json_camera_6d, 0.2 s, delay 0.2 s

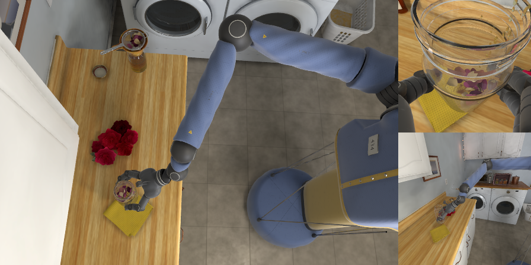R -286 242 1275, -79 41 45, -30 -91 30, 76, tips 0 -48 176, 15 48 178, -15 52 178. Camera 1476, 8 -32 -94
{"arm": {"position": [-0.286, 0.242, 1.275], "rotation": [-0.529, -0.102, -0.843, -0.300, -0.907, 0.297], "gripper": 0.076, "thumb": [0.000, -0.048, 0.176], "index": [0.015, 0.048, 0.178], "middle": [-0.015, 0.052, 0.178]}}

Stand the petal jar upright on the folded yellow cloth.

{"arm": {"position": [-0.286, 0.310, 1.308], "rotation": [-0.525, -0.091, -0.846, -0.322, -0.899, 0.296], "gripper": 0.061, "thumb": [0.000, -0.027, 0.173], "index": [0.015, 0.028, 0.175], "middle": [-0.015, 0.032, 0.176]}}
